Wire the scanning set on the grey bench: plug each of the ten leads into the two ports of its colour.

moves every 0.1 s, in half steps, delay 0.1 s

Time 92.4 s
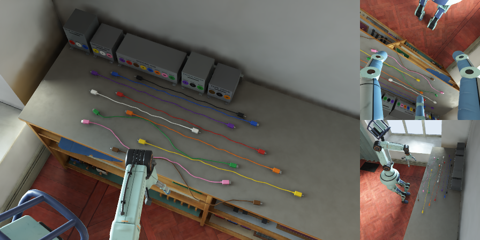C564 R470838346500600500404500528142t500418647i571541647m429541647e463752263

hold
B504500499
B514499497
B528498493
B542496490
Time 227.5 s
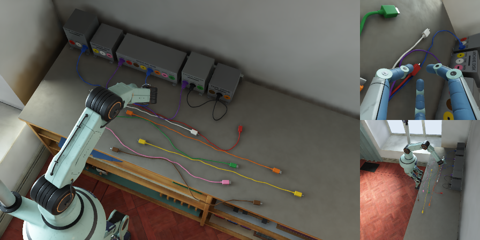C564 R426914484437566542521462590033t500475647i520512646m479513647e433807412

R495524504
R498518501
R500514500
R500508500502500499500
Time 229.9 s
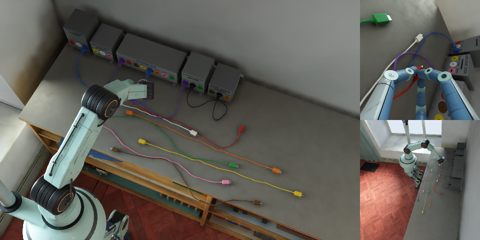C564 R423907487437565542520461590007t500486646i503501641m487511647e430803412

R500496500
Rm513488492
Rt500511495i497499499m513489492
Rt500510495i498499499
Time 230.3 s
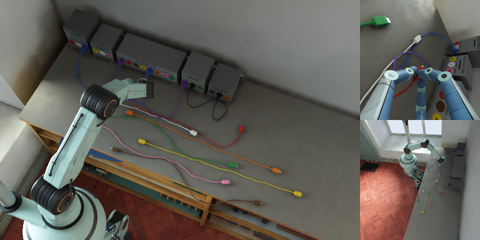C564 R423905486437565542520462590007t500486647i503501641m487511647e430801411

Rm512489492
Rm512489493
R500496500t500514492i493496495m518486488
R500488500t500521488i486492489m525482481
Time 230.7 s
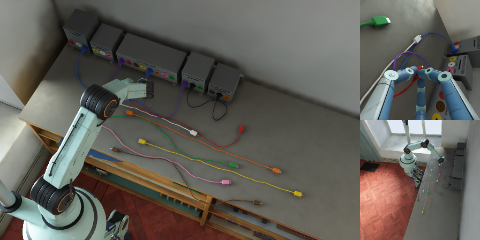C564 R423905486437565542520462590007t500486647i503501641m487511647e430801411

R491482505500502500500
R476478517500506500500m525481481
R457480530500514500500
R441486538501526502500
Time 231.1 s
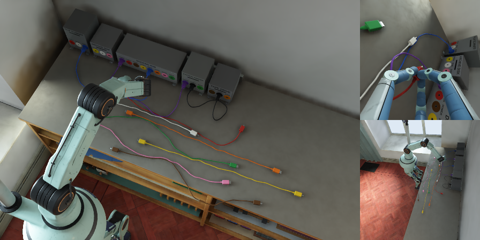C564 R420901489438565544523461589006t500487646i502501640m487511647e427798411

R432494543503534500500
R429498546503538500500t500522487i486492489m527480479
R429500546503538500500t500524485i483490486m530479476
R432500546504536502500t500527482i480488483m533477472
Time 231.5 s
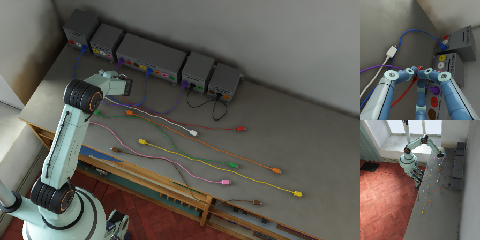C564 R405900499451564559545461580006t500487646i502501640m487511647e417793412

R432502546504538502500t500528481i479488481m534477470
R430500547503538500500i480488482
R432500543501536502500
R433500542501534502500
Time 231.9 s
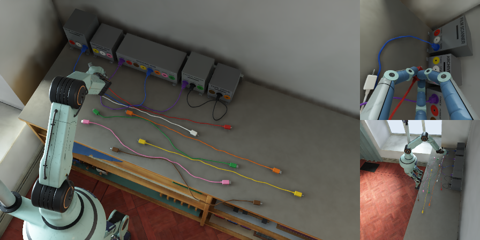C564 R391900509469563571565459564005t500487646i501501640m488511647e404790415

R441502538503532500500
R445500537503530500500
R450500533503528500500
R451500532503526500500t500525484i483490486m531477474
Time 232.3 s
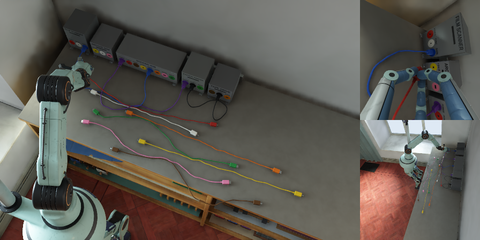C564 R379901518485562577578459547005t500487646i501501640m488511647e391792418

R453500531501526502500t500522486i486491489m528479477
R456500531503524503500t500521487i487492490m527480479
R456500531503524500500t500520488i489493491m525480480
R456500531503524500500
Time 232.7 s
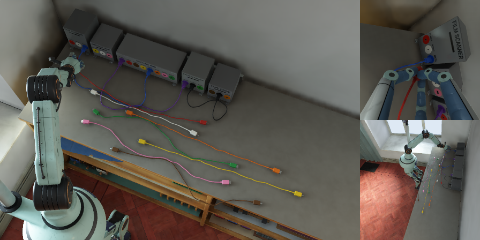C564 R370901524499560580585459532005t500487646i501501640m488511647e381795420

R453500531503526500500t500521487i487492490m527479478
R453502534503526500500t500524485i484490487m530478475
R450506541501530502500t500526482i482489484m532476471
R451512548501532502500t500528481i480488483m533476469
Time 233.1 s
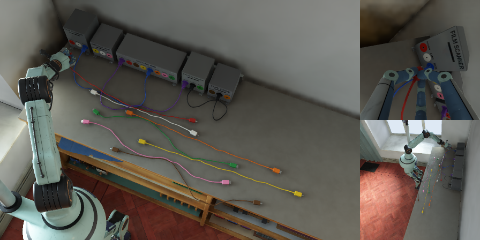C564 R360901532514559579590459515005t500487646i501501640m488511647e371802423

R457522551501530502500
R474532550503524500500t500527482i481488483
R491534543503514500500
R504524527
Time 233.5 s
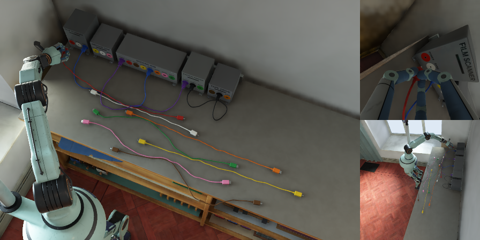C564 R353907542529559575591459497005t500487646i501501640m488511647e361819427

R507514515500502500500t500526483i483489485m532476471
Rt500520488i489493492m526479479
Rm525480480
hold
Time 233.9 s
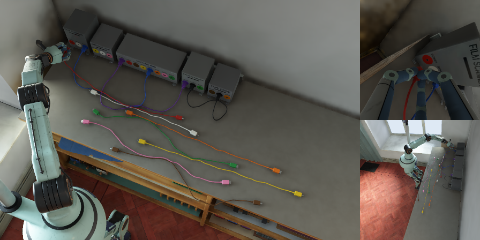C564 R353909545530559575591459495005t500487646i501501640m488511647e360826429

hold
R503502510510504497500
R505504519519508492500
R504506520522508489500t500521487i488492491m527479478
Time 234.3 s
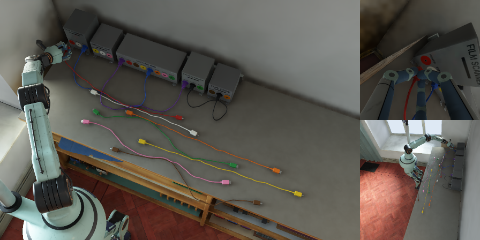C564 R354909546533555577590458491005t500487646i501501640m488511647e360827429

R502504519520508489500t500524485i485490488m530477474
R504502515513506494500t500526483i482489485m532475471
R505502512506502498500t500521487i488492491m527478478
R505502509t500520489i490493493m525479480
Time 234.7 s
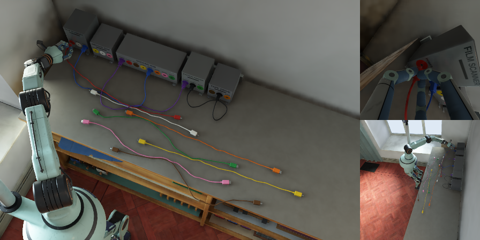C564 R355910550540543581587455482005t500487646i501501640m488511647e357837430

R505502509
R504502507
R504502507
R505502509t499522487i488493492m527479478
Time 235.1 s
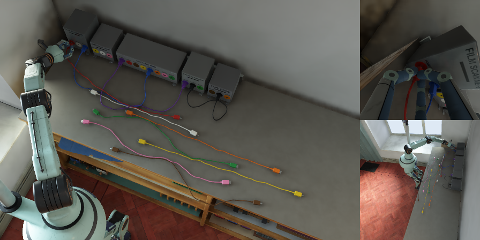C564 R356910552539543581587454482005t500487646i501501640m487511647e358840430

R506502513t499525484i486491488m530477474
R506500513t499527482i483490485m533476470
R507502512t499528481i482489485m534475469
R509502514t499528481m534475468
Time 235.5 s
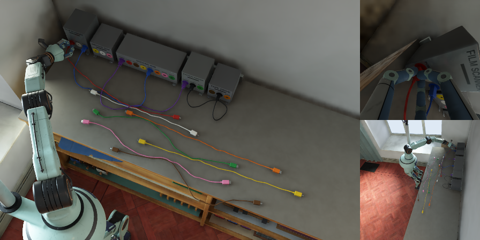C564 R356910553540543581587454482005t500487646i501501640m487511647e358842431

R510502515t499528481
R508502516
R510504518t500527482i481488482m534477470
R510504518
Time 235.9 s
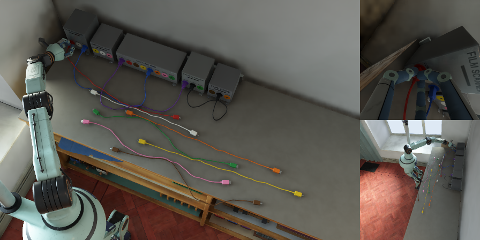C564 R357910554540544581587454482004t500488646i500501639m487511647e358845431

hold
hold
R504502507t500514493i490494493m520487488
R499500498t500499500i500500501m501500500
R499500498t500498500i502501500m498501500
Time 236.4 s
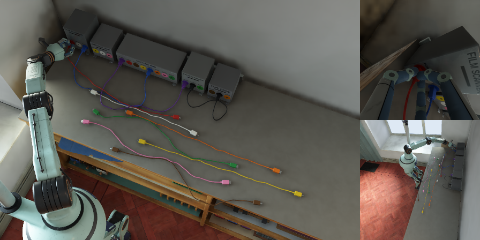C564 R357910554540544581587454482005t500488646i500501639m487511647e358844431

R502498499t500496500i503502500m497501500
R499490496t500495500i509505502m496500499
R497478490t500494500i512506505m496499499
R490458472500502500500i512506506m498498500
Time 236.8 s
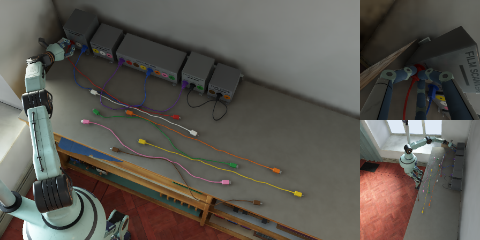C564 R357909554540543581587454482013t500483646i504503640m484513647e358841431

R489444452498506501500t500495501i512506505m496500500
R512452436497512503500i509505503
R543466426498518504500
R570484427497524505500t500499500m499500500
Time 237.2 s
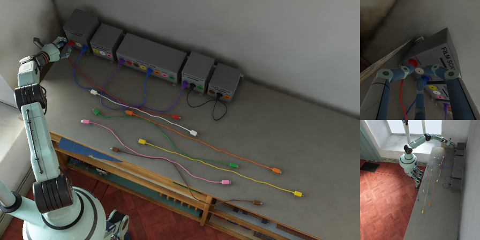C564 R356900544542544579587455479029t500477647i518510646m480512647e357824428

R585496430495526507500
R590502436497526505500
R589502438497526505500
R590504436495526507500
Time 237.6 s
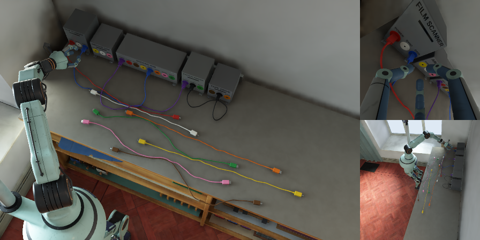C564 R373897529553547571584458465032t500476647i520512646m479512647e363810425

R590502436497526505500
R591502438495526504500
R590502439495526504500
R587502439497526505500
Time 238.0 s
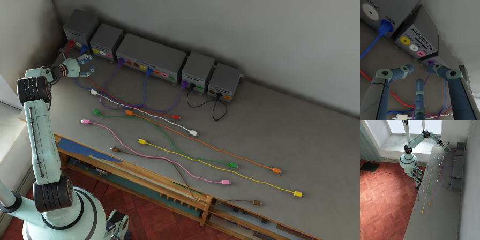C564 R392898515563551559578460451033t500476647i520512646m479512647e370802423

R589504438497526505500
R589502438497526505500
R590502439497526505500
R590502439497526505500
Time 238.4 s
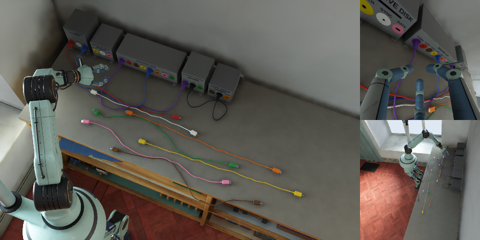C564 R412899501570555545569462438033t500476647i520512646m479512647e379796420

R591502438497526505500
R587502439497524505500
R589502438497526505500
R589502438497526505500
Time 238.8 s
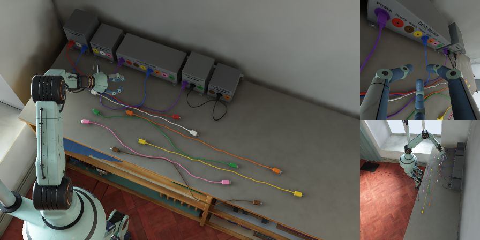C564 R431899488575558531558464427033t500476647i520512646m479512647e388792418

R588502441497524505500
R590500439497524505500
R591502438497524505500
R587502439497524505500
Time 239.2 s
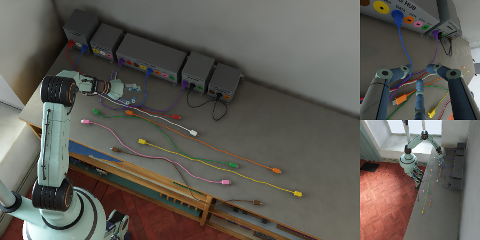C564 R451899474577562515546464419033t500476647i520512646m479512647e398789415

R588504441495524504500
R590512442495526504500
R588524446498524504500
R570538463498518504500
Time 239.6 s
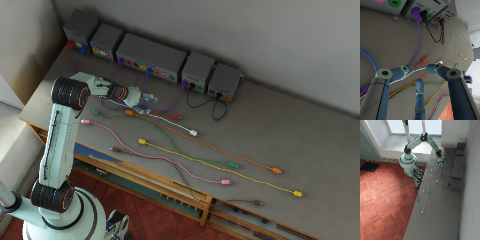C564 R470901460576565500531463412033t500476647i520512646m479512647e408789412

R550548479498512501500
R532542489500506500500
R516526497500502500500
R504512499
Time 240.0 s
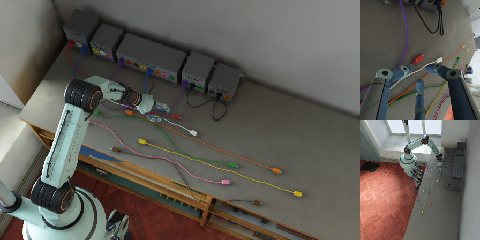C564 R482910454574567492523463410033t500476647i520512646m479512647e416796415

R500504500
hold
hold
R523506499500506500500
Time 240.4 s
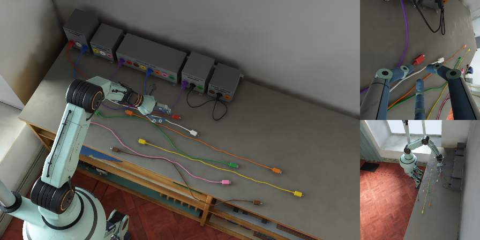C564 R482911454574567491523463410033t500476647i520512646m479512647e417797415

R544512497499510498500
R551516499500510497500
R544518500500508497500
R531524503
